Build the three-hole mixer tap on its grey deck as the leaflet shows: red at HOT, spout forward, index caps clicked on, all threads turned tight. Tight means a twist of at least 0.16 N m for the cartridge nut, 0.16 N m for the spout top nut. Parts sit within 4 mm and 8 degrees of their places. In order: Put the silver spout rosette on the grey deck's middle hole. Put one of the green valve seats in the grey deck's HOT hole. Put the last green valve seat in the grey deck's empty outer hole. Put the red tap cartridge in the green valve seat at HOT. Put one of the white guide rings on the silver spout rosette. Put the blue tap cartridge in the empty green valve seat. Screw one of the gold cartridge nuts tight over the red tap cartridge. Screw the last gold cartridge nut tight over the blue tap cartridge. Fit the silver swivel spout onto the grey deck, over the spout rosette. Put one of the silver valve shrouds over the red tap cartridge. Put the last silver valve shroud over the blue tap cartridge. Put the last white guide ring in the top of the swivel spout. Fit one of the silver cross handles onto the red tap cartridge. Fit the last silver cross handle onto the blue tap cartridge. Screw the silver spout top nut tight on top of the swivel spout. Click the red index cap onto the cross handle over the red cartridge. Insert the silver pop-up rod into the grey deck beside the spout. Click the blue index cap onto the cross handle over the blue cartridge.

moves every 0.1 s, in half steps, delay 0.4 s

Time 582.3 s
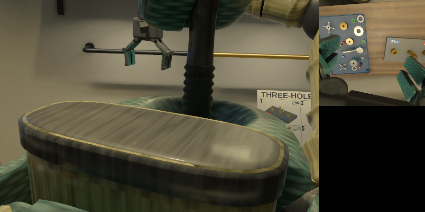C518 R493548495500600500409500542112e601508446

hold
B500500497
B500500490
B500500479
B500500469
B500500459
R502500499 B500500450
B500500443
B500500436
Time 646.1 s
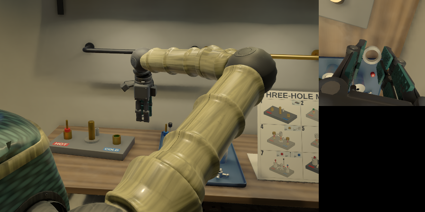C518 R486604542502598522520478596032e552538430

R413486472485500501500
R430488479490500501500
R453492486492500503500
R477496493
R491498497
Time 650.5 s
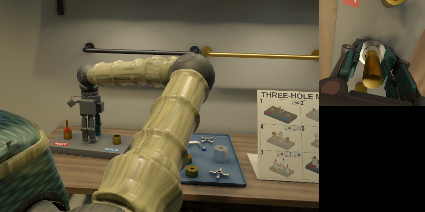C518 R439622532500600500520500598043e522545447

R500452500
R499436498
R499428498
R503428501500496500500
R517434507499484496500
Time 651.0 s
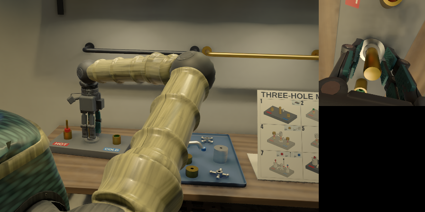C518 R439618532500600500520500598043e522544447

R537444515500466494496
R563466523501442489500
R587490532501422485497
R599506537505412484500
R599512539509406482500
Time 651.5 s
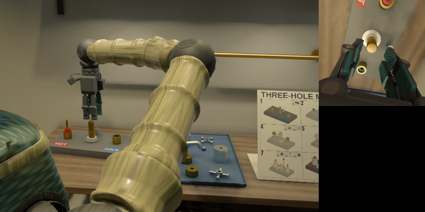C518 R442599533502600500512500599043e521536444

R599512537511406484500
R599512539513408487495
R602512540516410491500
R599516537516416492500
R587520534513436496500
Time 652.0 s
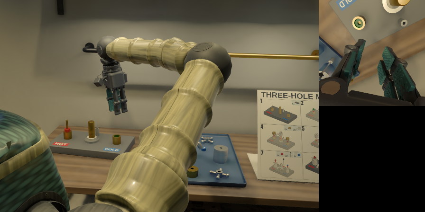C518 R466598542512599510439499579037e530538442

R579524535508456497500
R568528532504476499500
R561530530502490499500
R558532527502498499500
R555530526
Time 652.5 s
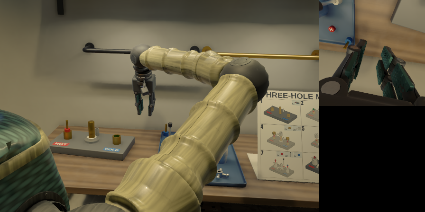C518 R492602552504596529402498518032e551545433

R542522520
R528516514
R511506507
hold
R500498500
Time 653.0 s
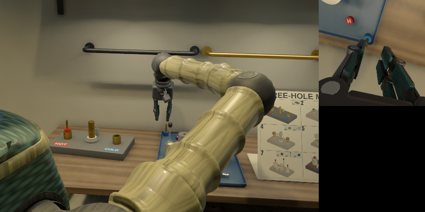C518 R508611560502595530401499511032e556553433

R498498501
R498502501
R498512501492500501500
R501522502484500501500
R504528505475500502500
R504530505469500502500
